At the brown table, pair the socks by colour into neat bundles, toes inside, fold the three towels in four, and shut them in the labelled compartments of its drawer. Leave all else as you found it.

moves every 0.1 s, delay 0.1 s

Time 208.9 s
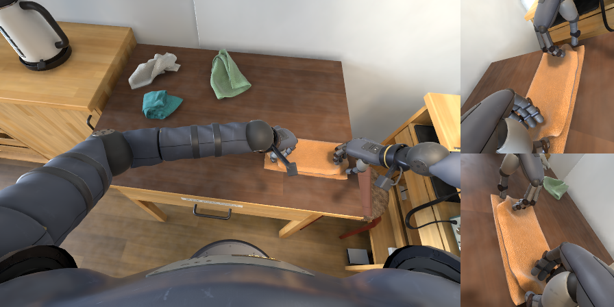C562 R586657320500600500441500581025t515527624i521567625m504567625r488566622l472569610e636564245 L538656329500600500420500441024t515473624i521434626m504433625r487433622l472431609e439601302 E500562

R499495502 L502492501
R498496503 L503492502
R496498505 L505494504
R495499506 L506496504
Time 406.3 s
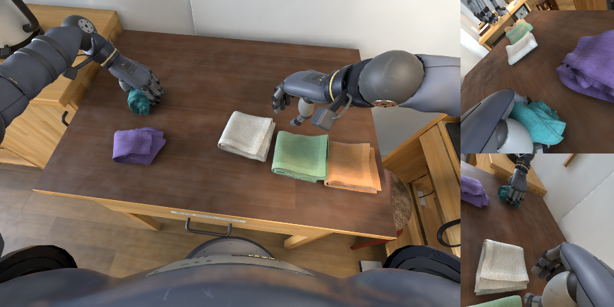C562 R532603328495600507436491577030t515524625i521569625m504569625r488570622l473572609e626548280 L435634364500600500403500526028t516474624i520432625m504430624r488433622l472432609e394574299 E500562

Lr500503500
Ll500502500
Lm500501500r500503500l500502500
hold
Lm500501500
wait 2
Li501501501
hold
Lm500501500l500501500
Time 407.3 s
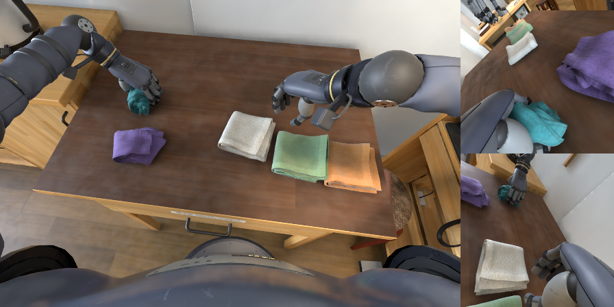C562 R532603328495600507436491577030t515524625i521569625m504569625r488570622l473572609e626548280 L435634364500600500403500526029t515476624i521432626m504432625r488437622l473436609e394574299 E500562

Li500502500r500502499
Lm500501500l500501500
Lt500498500m500501500l500501500
Lm500501500l500501500
Lm500501500r500502500l500501500
Li500501500m500501500l500501500
Lm500501500l500501500
Lt500498500i500502500m500501500r500502500
Lm500501500l500501500
Lm500501500
Lt499498500m500501500r500502500l500501500
L500498499i500502499m500501500l500501500
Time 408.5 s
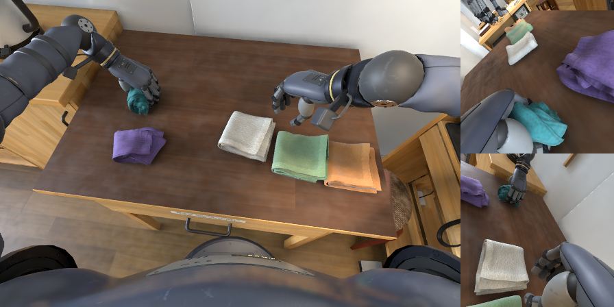C562 R532603328495600507436491577030t515524625i521569625m504569625r488570622l473572609e626548280 L435634364500600500403500526025t516475625i521435626m504435625r487440622l472439609e394574299 E500562

L500493499t499497499m500502500
L500488500r500502499l500501500
L500483500
L500480500t500498500e495489500
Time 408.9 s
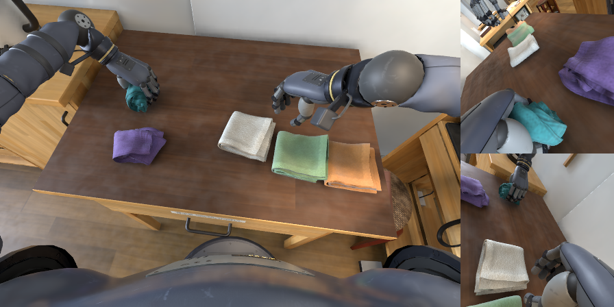C562 R532603328495600507436491577030t515524625i521569625m504569625r488570622l473572609e626548280 L435630364500600500404500526022t515474624i521437625m504437625r487441622l472440609e393573299 E500562

L500479500
L500479499
L500480498
L499480496500499500500
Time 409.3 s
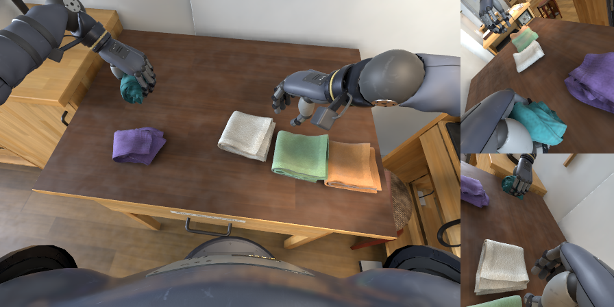C562 R532603328495600507436491577030t515524625i521569625m504569625r488570622l473572609e626548280 L435620363500600500404500526022t515474625i521437625m504437625r487442622l472440609e391569299 E500562

L498480495500498500500l500501500
L499480494
L499481494500498500500
L499482494
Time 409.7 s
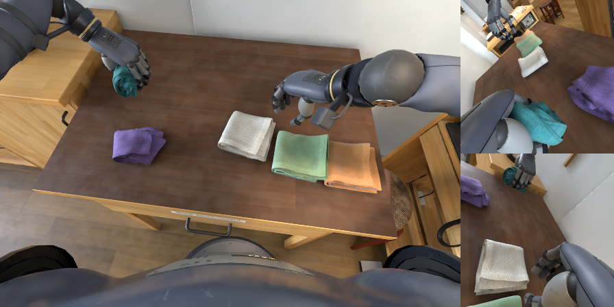C562 R532603328495600507436491577030t515524625i521569625m504569625r488570622l473572609e626548280 L435612361500600500403500524022t515474625i521437625m504437625r487442622l472441609e388566297 E500562

L498484494500498500500
L498487494
L499491496
L500495498
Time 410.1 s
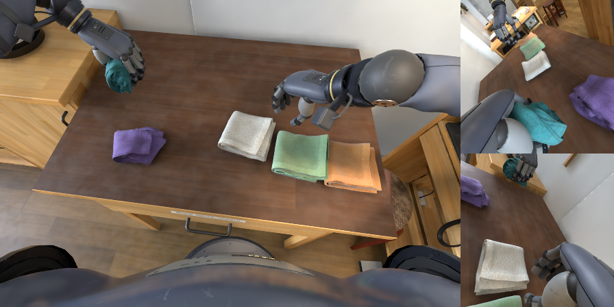C562 R532603328495600507436491577030t515524625i521569625m504569625r488570622l473572609e626548280 L434605359500600500402500522022t515474625i521437625m504437625r487442622l472441609e385564295 E500562

L500498499
hold
L500500500500499500500
hold
hold
